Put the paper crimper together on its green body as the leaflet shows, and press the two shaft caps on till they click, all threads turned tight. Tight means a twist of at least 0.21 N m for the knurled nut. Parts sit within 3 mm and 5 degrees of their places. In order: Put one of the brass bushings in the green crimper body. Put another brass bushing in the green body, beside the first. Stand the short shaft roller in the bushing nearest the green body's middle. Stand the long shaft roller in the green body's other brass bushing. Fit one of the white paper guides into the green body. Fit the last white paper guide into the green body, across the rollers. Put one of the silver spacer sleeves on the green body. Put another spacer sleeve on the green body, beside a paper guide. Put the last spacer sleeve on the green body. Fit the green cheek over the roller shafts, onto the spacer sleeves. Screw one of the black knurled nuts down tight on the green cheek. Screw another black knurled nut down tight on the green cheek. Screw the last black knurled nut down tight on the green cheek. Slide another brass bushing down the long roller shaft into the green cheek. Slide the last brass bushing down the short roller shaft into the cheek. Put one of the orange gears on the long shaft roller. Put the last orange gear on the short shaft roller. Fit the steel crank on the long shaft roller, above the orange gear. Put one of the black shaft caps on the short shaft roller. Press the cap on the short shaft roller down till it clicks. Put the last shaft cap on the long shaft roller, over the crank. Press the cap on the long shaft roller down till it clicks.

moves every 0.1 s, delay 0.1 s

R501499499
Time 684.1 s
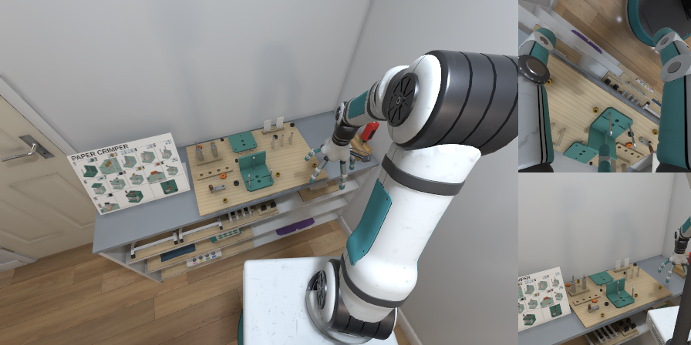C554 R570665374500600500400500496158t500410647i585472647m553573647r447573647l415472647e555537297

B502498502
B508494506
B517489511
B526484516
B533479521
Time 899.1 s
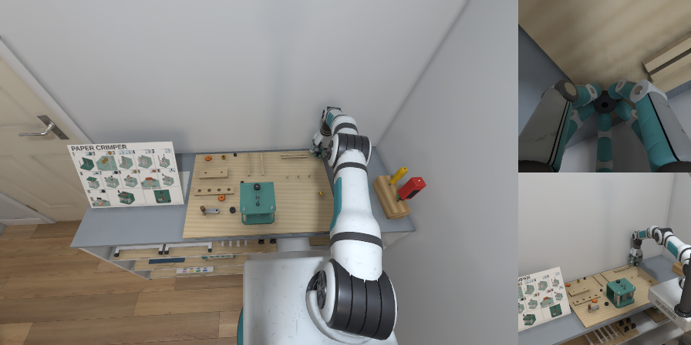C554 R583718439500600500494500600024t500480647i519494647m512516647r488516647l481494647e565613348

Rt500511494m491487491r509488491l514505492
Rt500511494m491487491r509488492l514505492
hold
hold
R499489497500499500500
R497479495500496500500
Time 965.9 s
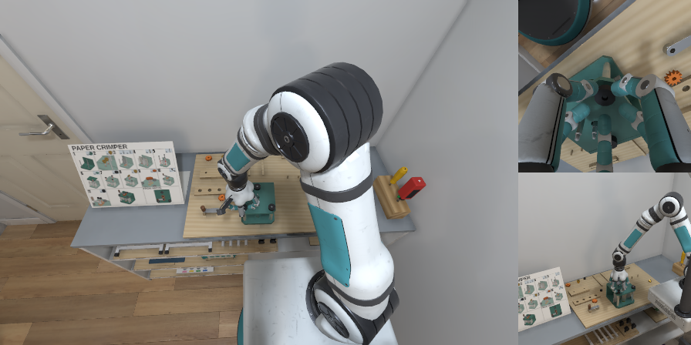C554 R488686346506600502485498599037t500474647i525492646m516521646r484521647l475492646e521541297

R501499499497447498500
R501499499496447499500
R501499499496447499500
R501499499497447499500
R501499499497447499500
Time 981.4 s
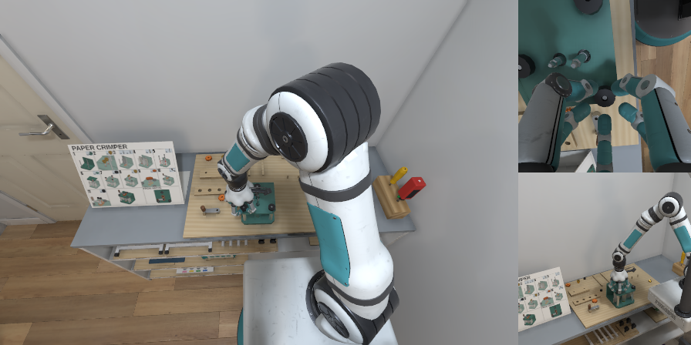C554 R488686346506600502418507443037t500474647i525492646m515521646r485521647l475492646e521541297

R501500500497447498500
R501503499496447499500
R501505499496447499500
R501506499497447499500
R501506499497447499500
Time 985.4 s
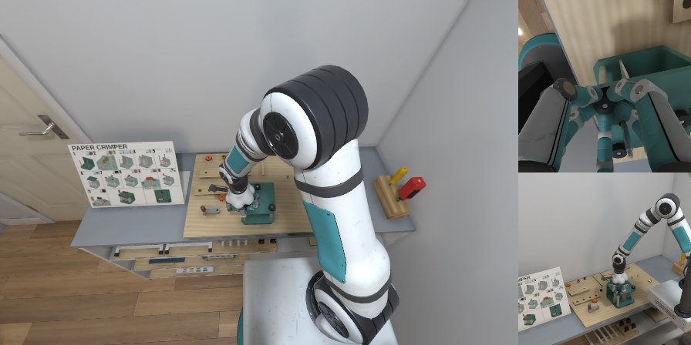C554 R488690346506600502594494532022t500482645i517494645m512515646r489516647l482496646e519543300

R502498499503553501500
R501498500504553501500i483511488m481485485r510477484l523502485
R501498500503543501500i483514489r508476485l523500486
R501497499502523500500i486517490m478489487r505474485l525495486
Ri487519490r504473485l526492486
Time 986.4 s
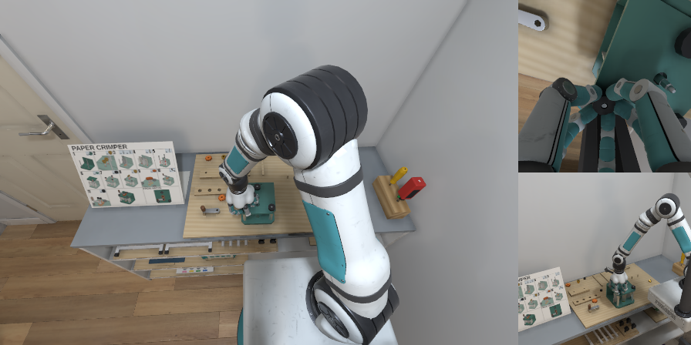C554 R488691346506600502585496448022t500481646i517493646m513513645r493517646l481499646e519543300

Rt500500499i499498500m502500500r501501500l500501500
Ri500499500r500501500
Rt500500499l500499500
R501499499t500499500i500499499m500500499r499500499l500499499
Rt500496500i504498499m502503499r497503499l496498499
Rt500494501i506499500m502506500r493504500l495494500
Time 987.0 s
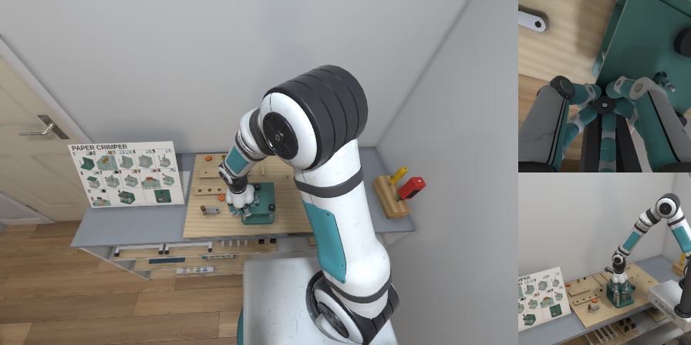C554 R488690346506600502585496447027t500479646i519490646m516514646r493520646l479500646e519543300

Rt500496501i506501501m500507501r493502501l496493501
Rm499505501r495500501
hold
Ri501501500r499499500l500499500
R501493499l500499500
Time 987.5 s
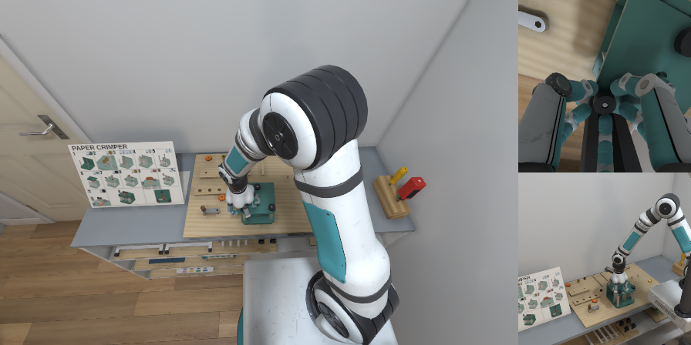C554 R488690346506600502585496447037t500474647i525491646m516521646r485522647l475493646e519543300

R501483499
R502476499
R502474499
R501479499
R501489499
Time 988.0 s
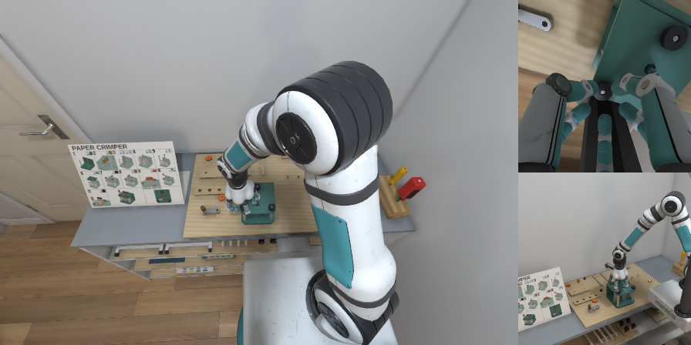C554 R488681347506600503585496447037t500474647i525492646m516521646r485522647l475492646e524538293

hold
R501499499
hold
Rt500497501i503499502m501503501r498502501l497499502
Rt500483505i519494506m509514505r490513504l482494506
Rt500465506i552483503m522531506r477531506l448483503
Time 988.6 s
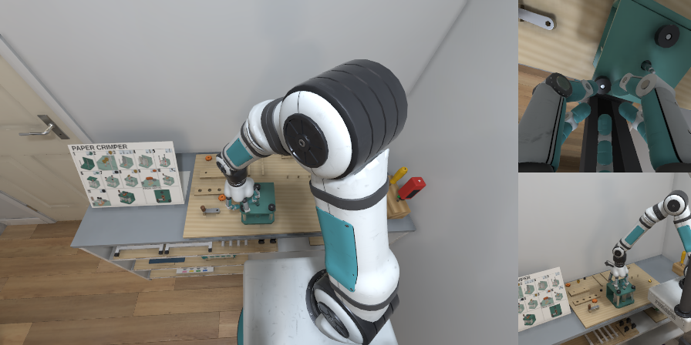C554 R488679346506600502585496447038t500473647i526492647m516521646r485522647l474492647e524538293

Rt500447500i571477489m531543500r469543500l428476489
Rt500453495i560481482m527538496r472538496l439480482
Rt500472494i535489483m518524494r483524494
Rt500489496i514495491m508511496l485495490
Ri510497493l489496491
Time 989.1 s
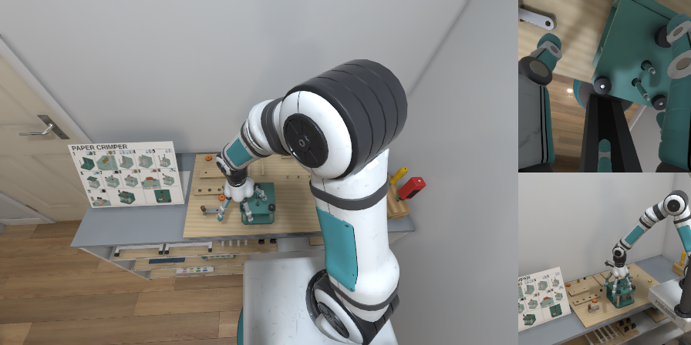C554 R488679346506600502585496447158t500412647i603467637m551571648r449571648l397467637e524538293

Ri507497494r499501499
Rt500501500i506498495l495498495
R506498502500498500500t500509500m498497500r502497499
R514496505500495500500t500512500m496494500r504494500
R527497509499490500500t500511500m494492500r505492500
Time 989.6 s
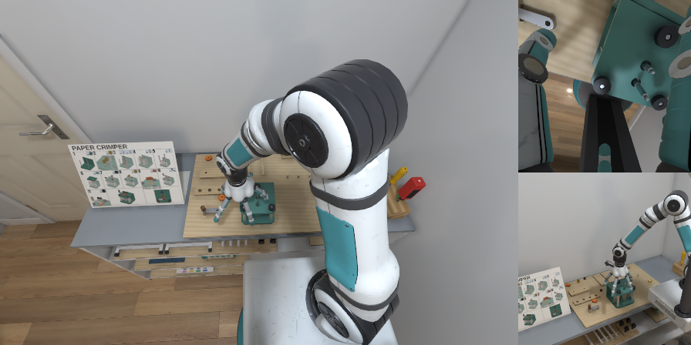C554 R490679347506600502586496449156t500416647i612464630m551571647r449570647l388463629e526538293

R539499513499486501500t500508500m494492500r506492500
R548501516499483501500t500506500m494492500r506492500
R552502518499481500500t500505500m494492500r506492500
R554504518499480500500t500504500m494491500r506491500
R554506518499480500500t500505500m494491500r506491500
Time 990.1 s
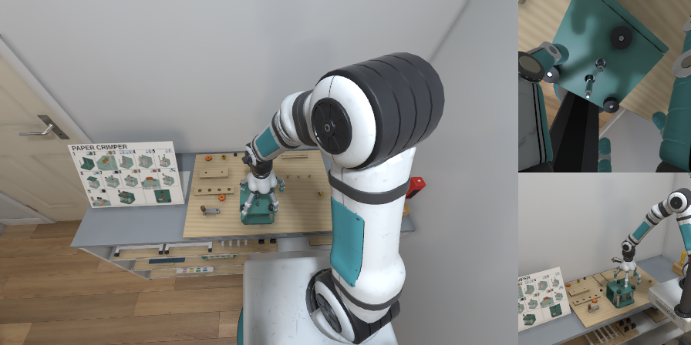C554 R510679354505600502596496472130t500428647i613463629m543559647r457559647l388463629e533537295

R553507518499480500500t500506500m494491500r506491500
R553508519499479500500t500507500m493491500r507491500
R553509519499480500500t500508500m493491500r507491500
R553510518500480500500t500508500m493491500r507491500
R553511518500480501500t500508500m493491500r507491500
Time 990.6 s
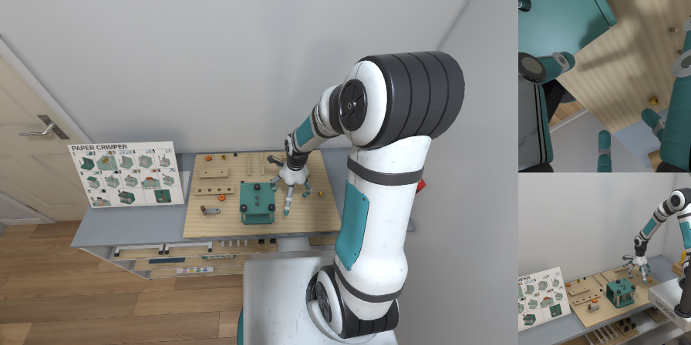C554 R538683365503600500599497510101t500437647i613463629m533546647r467545647l388463629e544539303

R553513518500480501500t500508500m493491500r507491500
R552516518500481500500t500508500m493490500r507490500
R550519518500481500500t500509500m493490500r507490500
R545524516500483500500t500510500m493490500r507490500
R538529513500486500500t500511500m493490500r507491500
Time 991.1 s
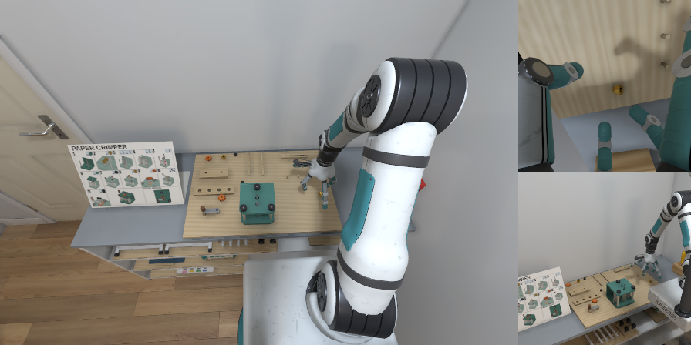C554 R566692375500600500589500545070t500450647i613463629m523532647r477532647l388463629e556547315

R526529508500490500500t500511500m496495500r504495500
R512525503t500511499m497496499r503496499
R503516500501498499500t500511499
R500506499t500502499m498497499r502497499
Rt500505498i498501502m495493497r505493497l502501502
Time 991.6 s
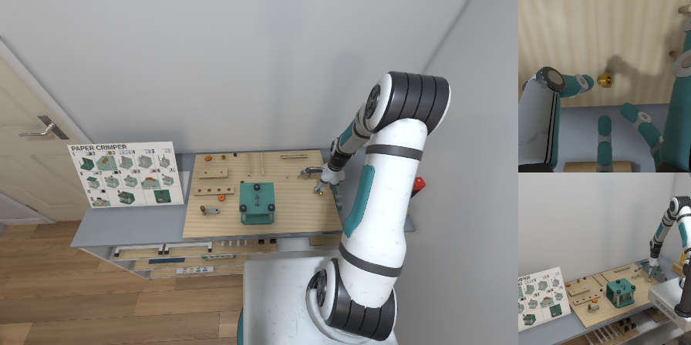C554 R577706378500600500581500559042t500469646i613463629m516523647r484523647l387463629e564558324

Rt500501501i500500499m500499500r500499500l499500500
Rt500502501i500500499m501501501r499501501
Rt500502501
Rt500503499i501500500m499498499r501498499l501501501
R499499500t500509496i499500502m495493496r505493496l504501504
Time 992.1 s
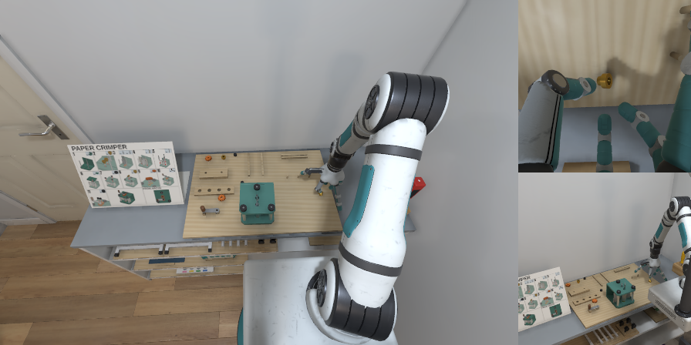C554 R577706379500600500581500559038t500471646i612464629m515521646r485521647l387463628e564558324

Rt500501500i500500501m501501500r499501500l501500500
hold
Rl499500499
Ri501500499l496499496
Rt500500501i501500499l497499497
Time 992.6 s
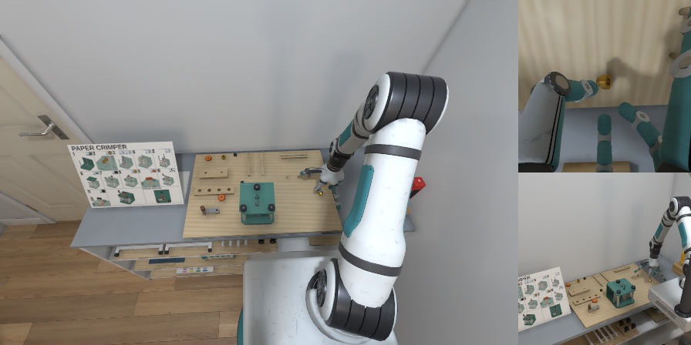C554 R577706379500600500581500559037t500473646i611464631m516521646r484521646l390464632e564558325

Rt500507501i490504509m499499502r501499502l509504508
Rt500528498i460515523m502504507r498505507l534514521
Rt500543489i434525524m499499508r503500508l561525524
Rt500541484i434525515m498498506l567527515
Ri454517503l551521505
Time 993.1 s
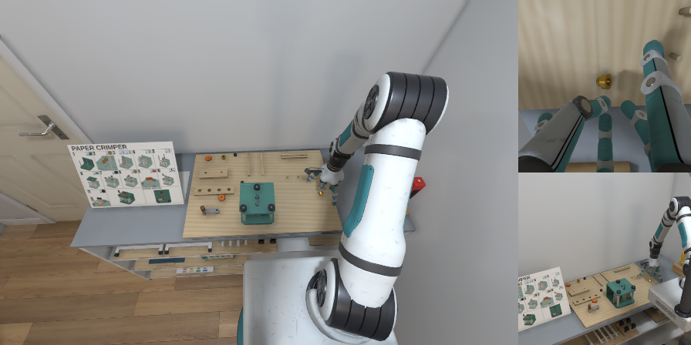C554 R577706379500600500581500559028t500507642i562483656m518524654r484525654l431482655e564558325

Ri481507499m498498501r502499501
Ri495502499m498498500r502499500l512505498
Rt500497502i496501497m497496496r502497496l509501495
Rt500493505i494500485m496495484r503494484l509499483
Rt500483511i494498465m500499465r499497466l504496465
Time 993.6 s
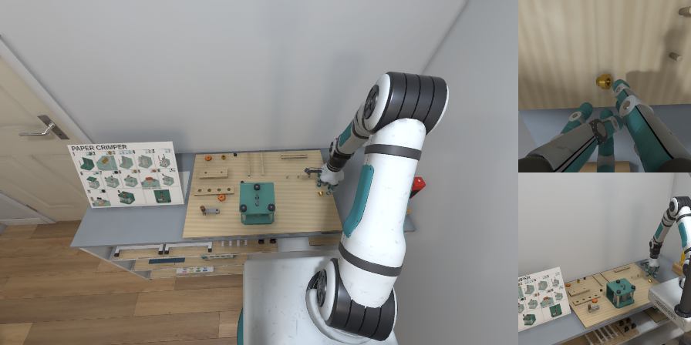C554 R577706379500600500581500559028t500522633i523497655m512517653r489519653l475498653e564558325

Rt500481512i504495457m503504459r496502460l497494459
Ri507496470m504507472r496506472l494495473
Rt500489507i508497488m502506487l494497489
Rt500495502i505498498m502504495r497504497l496498497
Ri504498497m501503497r499502497l498499497
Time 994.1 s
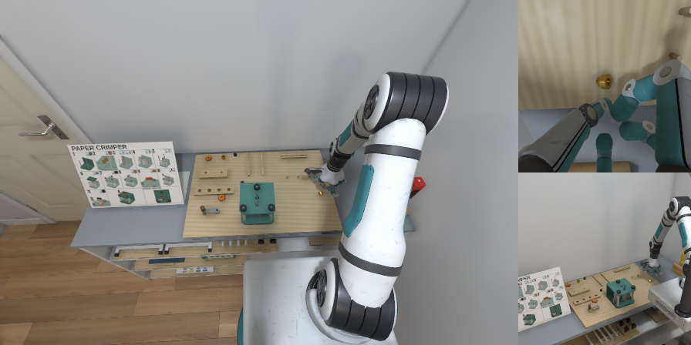C554 R577706379500600500581500559019t500502645i523493611m515520612r485520612l476493611e564558325

Rt500504496i496501501m501502497r499501497l504501501
Rt500515489i496501501l504501501
Rt500515488r500501499
Rt500512489i496501501l504501501
Rt500507491i496501501l504501501
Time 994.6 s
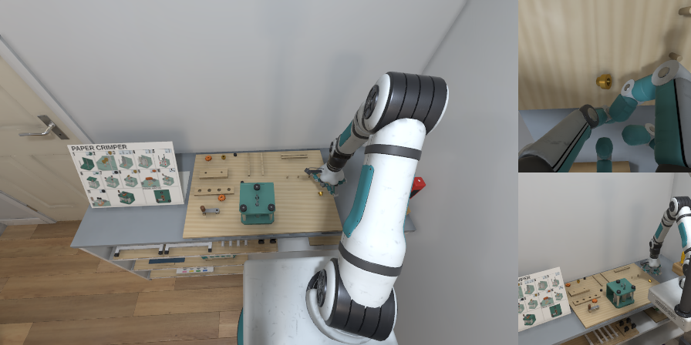C554 R577706379500600500581500559030t500515635i521493611m516522608r484522609l479493611e564558325

Rt500505492i496502501l504501501
Rt500504491i496502501l504501501
Rt500504491i496502501l504502501
Rt500504490i496501501l504502501
Rt500504489i496501501l504502501
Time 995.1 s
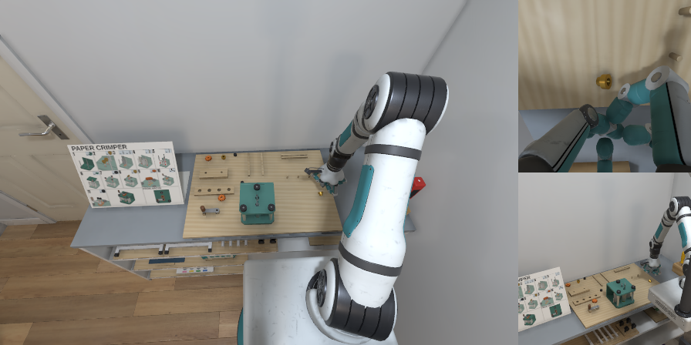C554 R577706379500600500581500559036t500523620i515495614m516522608r484522609l484495613e564558325

Rt500503489i496501501l504501501
Rt500503489i496501501l504501501
Rt500502489i496501501l504501501
R500498499499499500500t500501492i496501501l504501500
R500495501497494500500i497501501l503501501
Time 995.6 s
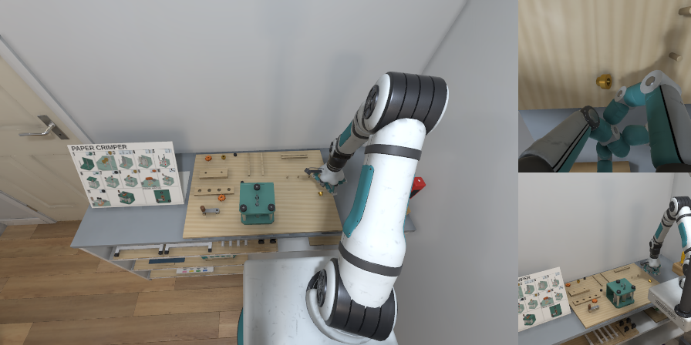C554 R577706379500600500581500559039t500528603i511497616m516522608r484522609l489497616e564558325

R499493503494488499500i498500502l502500502
R498492505490479499500i500500503l501500502
R497493507486472500500l500500503
R497496509483466502500i501500503l500500503
R497498510481463504500i501500503l500500503
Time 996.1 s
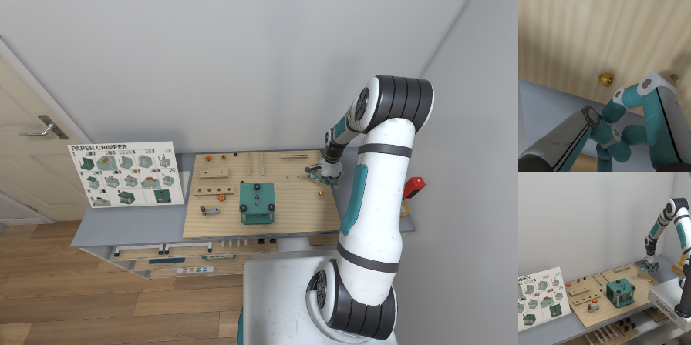C554 R576702381504598483555512583039t500528600i509497620m516522608r484522609l491497619e562560328

R497501510480463507500i501500503l499500503
R496505510479465509500i501499503l499500503
R497510509480468510500i501499503l499499503
R497514507484474509500i501499503l499499503
R499516503490484506500i501500503l499499503
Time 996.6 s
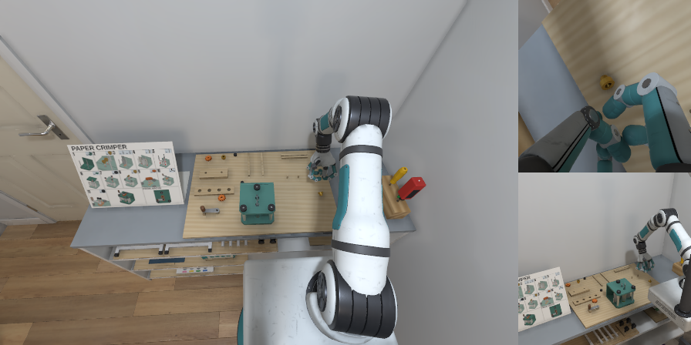C554 R574706386511586451488550586039t500528600i511496625m516522608r484522609l489496624e558583342

R499515500495493503500i501500503l499500503
R500508499i501500503l499500503
R500502499i501500503l498500503
R500499500501500500500i502499503l498500503
Ri502499503l498499503
Ri502499503l499499503
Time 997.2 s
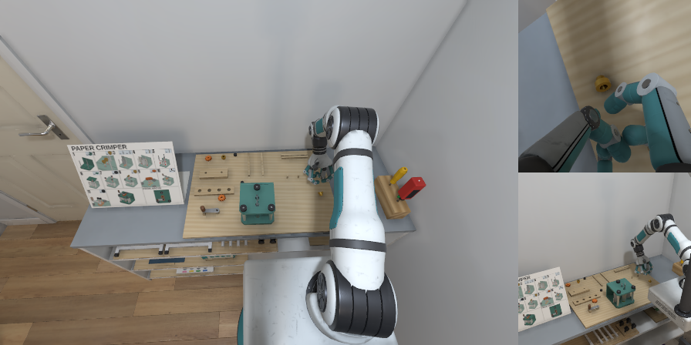C554 R574710386512584448481554582039t500528600i513496630m516522608r484522609l487496629e558588344

Ri502500503l499499503
Ri502500503l498500503
Ri502500503l498500503
Rl498500503
Ri502499503l498499503
Rl498499503
Ri502499503l498499503
Rl498499503
Ri502499502l498499503
Ri502499502l498499503
Ri502499502l498499503
Ri502499502l497499502
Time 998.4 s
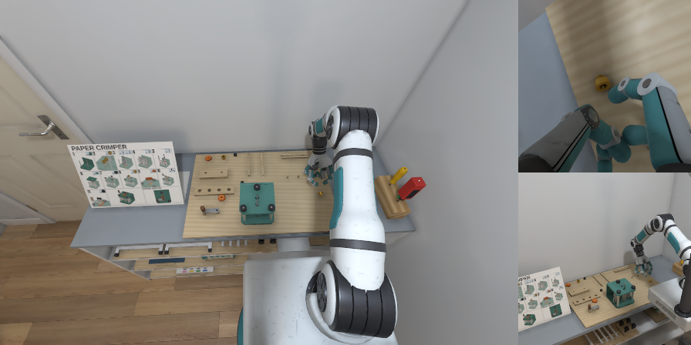C554 R574710387512585448481553582039t500528600i520494639m516522608r484522609l480493640e558588344

Ri502500502l497499502
Rt500500499i502500502l497499502
Rt500500498i502500502
Ri502499502l498500502
Ri502499502l498500502
Rt500500501i502499502
Ri502499502l498499502
Ri502499502
Rt500500501
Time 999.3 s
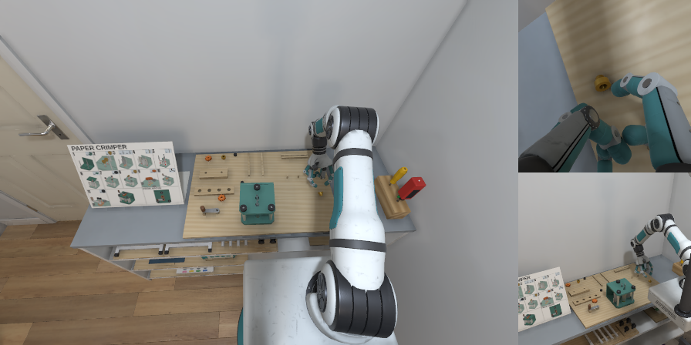C554 R574710387512585448481553582039t500528599i525492645m516522608r484522609l474492646e558588344

hold
Rt500500499
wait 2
R501504496
R502510493500499500500
R503513491
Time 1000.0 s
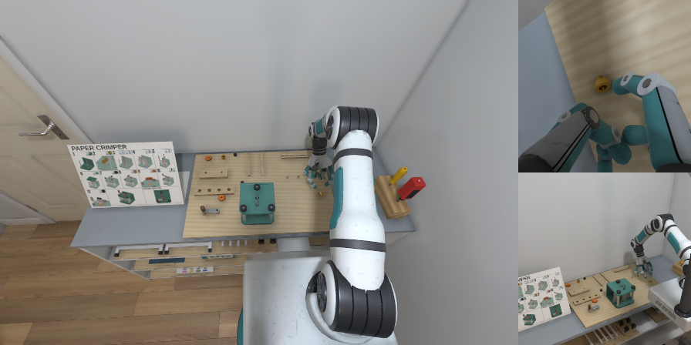C554 R574712386512585448481553582039t500528599i527491646m516522608r484522609l473491647e558588344

R502513490t500500501
R502513490
R502511492
R502506495
Rt500500498
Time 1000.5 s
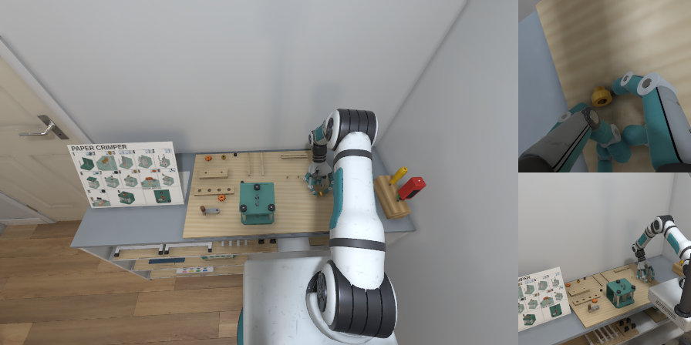C554 R575718381512584448481554582039t500528600i527491646m516522608r484522609l473491647e559591345

Rt500499499
R500499499t500499499
Ri497501500l503501500
hold
Rt500501501i497501500l503501500
Ri497501500l503501500
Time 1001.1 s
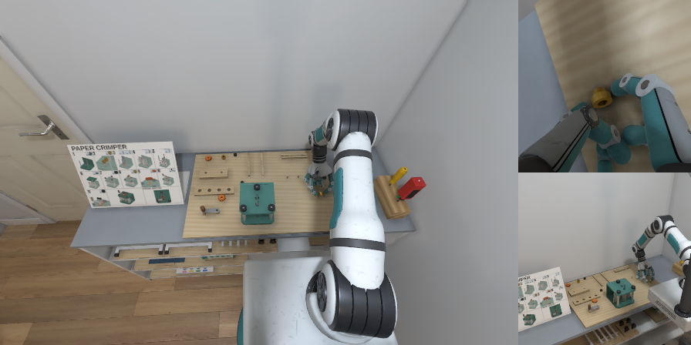C554 R575719381512585448481553582039t500527599i524492646m516522608r484522609l475492647e559591345

Rt500501501i497501500l503501500
Rt500500501i497501500l503501500
Ri497501500l503501500
Rt500499499i497501500l503501500
Ri497501500l503501500
Rt500500498i497501500l503501500
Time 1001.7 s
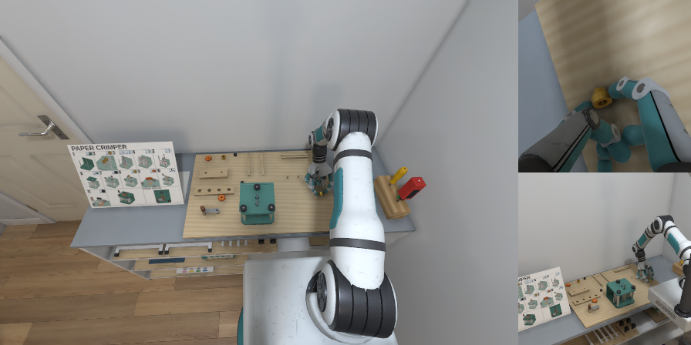C554 R575719381512585448481553582039t500528600i520493646m516522608r484522609l479493647e559591345

Ri497501500l503501500
Ri497501500l503501500
Rt500500501i497501500l503501500
Rt500500502i497501500
Rl503501500
Ri497501500
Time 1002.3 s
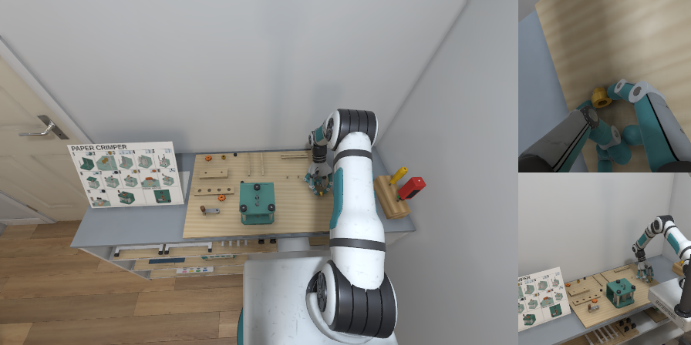C554 R575718381512585448481553582039t500528599i518494648m516522608r484522609l481494648e559591345

hold
hold
hold
hold
hold
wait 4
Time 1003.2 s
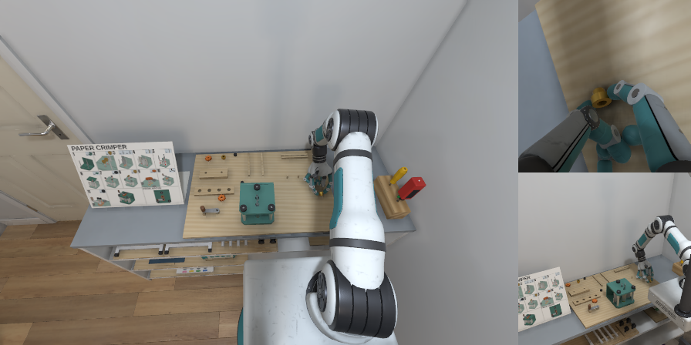C554 R575719381512584448481553582039t500528600i518495649m516522608r484522609l481494649e559591345

R501491498504499502500
R501484497508497505500
R502483496517494511500
R502488495526491517500
R502491495526491516500
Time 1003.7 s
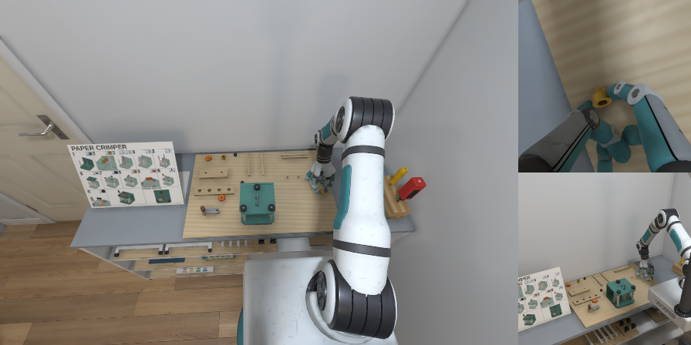C554 R575713381502596471467528590039t500528600i518495649m516522608r484522609l481495649e562573336

R502494496521493511500
R501497498516494508500
R501497497515495507500
R501497497515495507500
R502497496515495506500
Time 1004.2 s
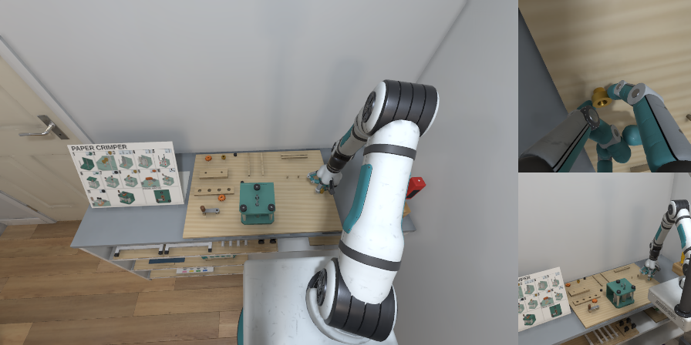C554 R575712380489599500455495589039t500528600i518495649m516522608r484522609l481495649e567564329

R501498496514495506500
R501499497513495505500
R501500497512495505500
R501500497512496504500
R501500498513496504500
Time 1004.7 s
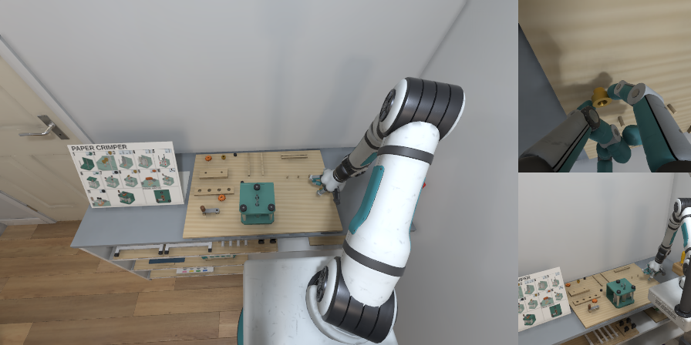C554 R575711380479595522449470581039t500528600i518495649m516522608r484522609l481495649e572560325

R501500498513496504500
R501501498512496504500
R501506498512496503500
R500511498511497503500
R501508499507498502500
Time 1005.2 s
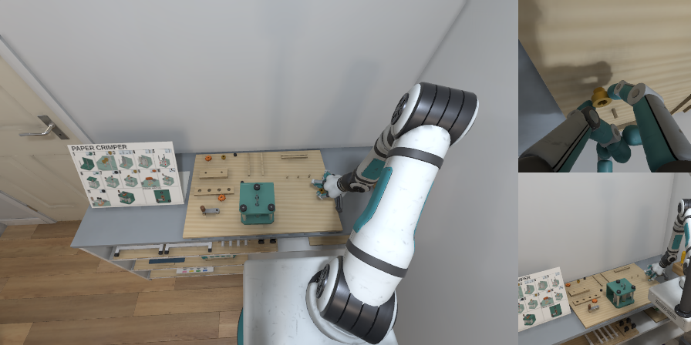C554 R575714380471587540447450568039t500528600i518495649m516522608r484522609l481495649e578562324

hold
R500498499501500500500
hold
hold
R500500499
